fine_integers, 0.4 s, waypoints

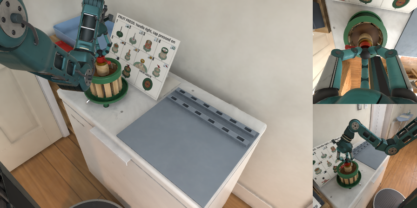R 402 376 242, 1 1 -100, -20 -98 -1, 18, tips 0 -17 150, 16 9 151, -15 9 150. Base. Camera 88 -459 789, 42 57 -71, 81 -59 1
40155,37588,24237,-31136,3103,-172,1839,0,-1665,15032,1566,904,15076,-1537,887,15039,0,0,0

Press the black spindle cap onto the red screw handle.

40150,37575,24165,-31233,3102,-57,504,0,-1293,14951,769,406,14784,-948,494,14857,18,0,-6
